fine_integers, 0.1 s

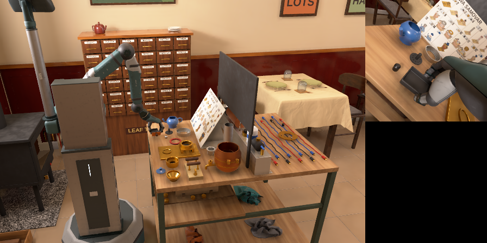R 136 -414 53, 2 0 -100, 11 -99 0, 43, tips 15 18 124, 21 75 125, 4 76 125. Base. Camera -1641 -296 974, 89 -15 -43, -17 -98 -1
13566,-41364,5296,-31327,-1793,-327,4269,1517,1789,12438,2078,7528,12537,399,7589,12508,0,0,0

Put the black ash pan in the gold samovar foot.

13956,-41528,5580,-31311,-1997,-326,2792,1700,4065,11941,2030,5946,12230,423,6909,12331,0,0,0
